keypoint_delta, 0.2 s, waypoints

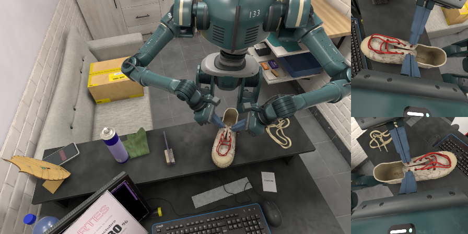R 113 708 503, 61 77 -21, -33 1 -94, 0. L 166 711 485, -61 77 19, 30 0 96, 0. Base. Camera 785, -7 79 61, 100 9 0

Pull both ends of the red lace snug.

R500500500502499504499499496 L501500500498499495501499504 B500500500
